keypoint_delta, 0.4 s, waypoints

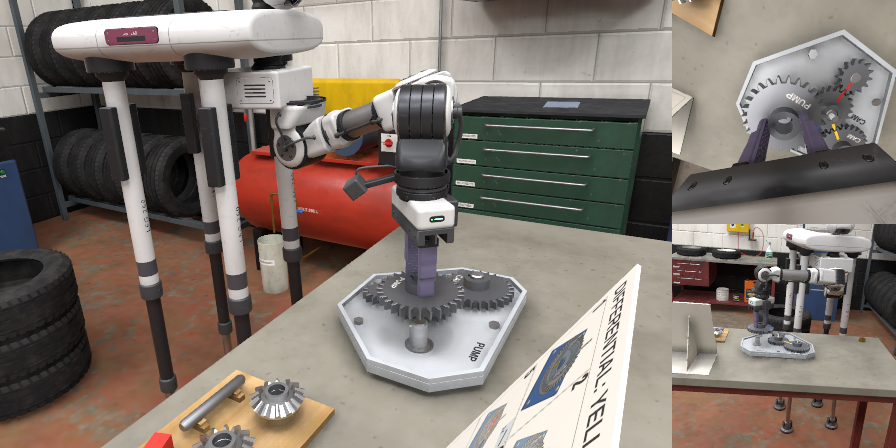R 100 310 613, 0 100 0, -18 0 98, 40. Base. Camera 429, -1 34 94, 100 4 0

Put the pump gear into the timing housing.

R497516489495499537508500459 B500500500
